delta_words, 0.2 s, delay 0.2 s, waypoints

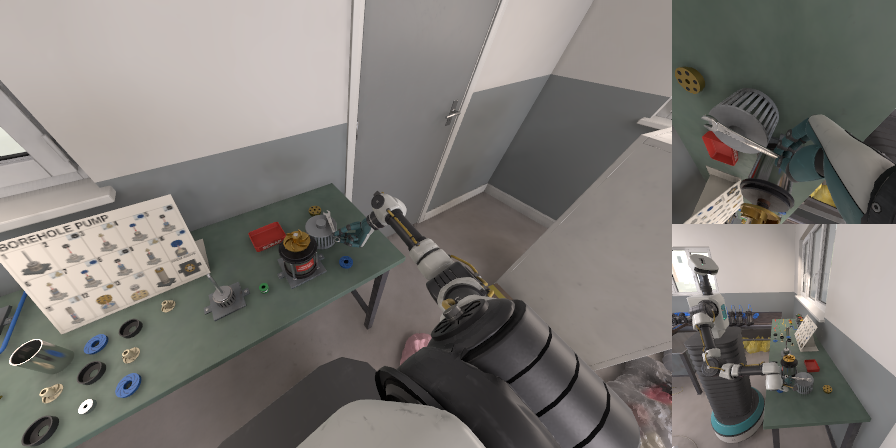R 4 615 548, -99 13 -7, 13 99 4, 0, tips 15 42 124, 24 54 125, 6 54 125, -10 43 56, -22 42 51. Base. Head -35 45. Camera 716, 0 71 70, 100 0 0

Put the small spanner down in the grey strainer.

R right 1 down 2 away 1 tipaway 0t509550461i492469481m497471479r500500500l501499501 B500500500
